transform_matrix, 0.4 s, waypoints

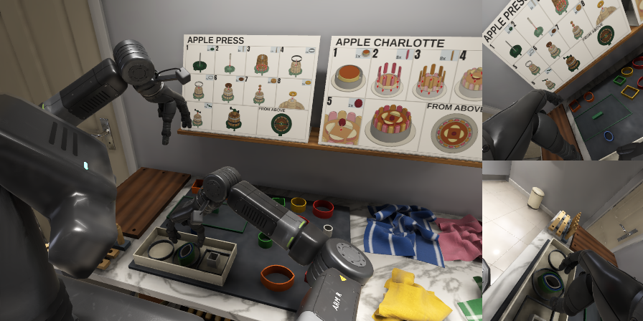R 434 92 942, 0 1 -100, 3 100 1, 55, tips 15 12 124, 24 81 125, 6 82 125, -10 40 62, -21 39 56. L 554 153 1205, 0 0 -100, -100 0 0, 96, tips 15 12 123, 23 -106 124, 6 -106 125, -10 -40 66, -21 -39 60. Base. Camera -76 -231 1505, 83 27 -48, 30 -95 -2
right matrix: -1.000 0.027 0.001 0.434 0.027 1.000 0.010 0.092 -0.001 0.010 -1.000 0.942; gripper: 0.055; thumb: 0.015 0.012 0.124; index: 0.024 0.081 0.125; middle: 0.006 0.082 0.125; ring: -0.010 0.040 0.062; little: -0.021 0.039 0.056
left matrix: 0.001 -1.000 -0.003 0.554 -1.000 -0.001 0.000 0.153 0.000 0.003 -1.000 1.205; gripper: 0.096; thumb: 0.015 0.012 0.123; index: 0.023 -0.106 0.124; middle: 0.006 -0.106 0.125; ring: -0.010 -0.040 0.066; little: -0.021 -0.039 0.060
base: 0.000 0.000 0.000

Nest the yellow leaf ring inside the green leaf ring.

right matrix: -0.874 0.485 0.005 0.477 0.485 0.874 0.003 -0.039 -0.003 0.005 -1.000 0.962; thumb: 0.015 0.011 0.124; index: 0.024 0.082 0.125; ring: -0.010 0.040 0.065; little: -0.021 0.039 0.059
left matrix: 0.001 -1.000 -0.003 0.554 -1.000 -0.001 -0.001 0.151 0.001 0.003 -1.000 1.205; ring: -0.010 -0.041 0.066; little: -0.021 -0.039 0.059
